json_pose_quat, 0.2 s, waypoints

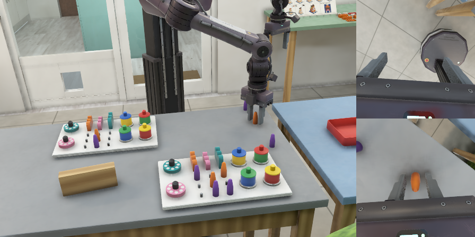R 489 27 19, 0 0 -100, 99 15 0, 37. L 282 350 173, 1 0 -100, 0 -100 0, 110. Base. Camera 1337 -871 686, -74 48 -47, 57 82 -5
{"right": {"position": [0.489, 0.027, 0.019], "rotation": [0.001, 0.650, 0.760, -0.001], "gripper": 0.037}, "left": {"position": [0.282, 0.350, 0.173], "rotation": [0.002, 1.000, 0.000, 0.003], "gripper": 0.110}, "base": [0.000, 0.000, 0.000]}

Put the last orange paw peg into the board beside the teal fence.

{"right": {"position": [0.489, 0.026, 0.019], "rotation": [0.000, 0.653, 0.757, -0.002], "gripper": 0.000}, "left": {"position": [0.282, 0.350, 0.172]}}
